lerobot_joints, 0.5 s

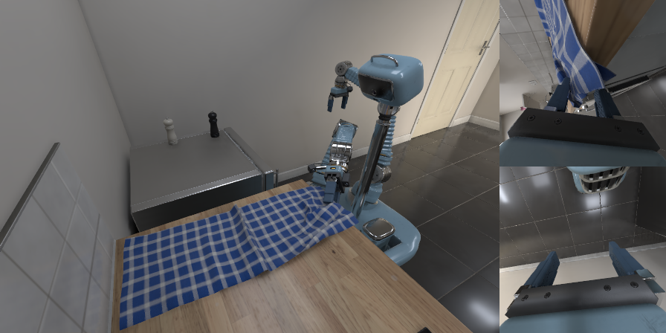R joints -12 12 16 64 -23 113 21, 425 -203 930, 0 0 -100, 0 100 0, 94. L joints 112 -68 -28 135 -18 25 76, -189 370 900, -63 69 -36, 1 -46 -89, 47. Torso joints 239. Camera -575 806 1405, 77 -33 -55, -41 -91 -4
{"right_j1.pos": -11.7, "right_j2.pos": 11.6, "right_j3.pos": 16.4, "right_j4.pos": 63.7, "right_j5.pos": -22.8, "right_j6.pos": 113.4, "right_j7.pos": 20.6, "right_grip.pos": 100, "left_j1.pos": 112.4, "left_j2.pos": -68.2, "left_j3.pos": -28.3, "left_j4.pos": 134.6, "left_j5.pos": -17.6, "left_j6.pos": 25.3, "left_j7.pos": 76.2, "left_grip.pos": 50, "t1.pos": 238.7}

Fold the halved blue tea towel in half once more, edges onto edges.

{"right_j1.pos": -11.7, "right_j2.pos": 11.6, "right_j3.pos": 16.4, "right_j4.pos": 63.6, "right_j5.pos": -22.8, "right_j6.pos": 113.4, "right_j7.pos": 20.6, "right_grip.pos": 100, "left_j1.pos": 112.5, "left_j2.pos": -68.8, "left_j3.pos": -28.5, "left_j4.pos": 134.5, "left_j5.pos": -17.7, "left_j6.pos": 25.8, "left_j7.pos": 75.8, "left_grip.pos": 58, "t1.pos": 238.7}
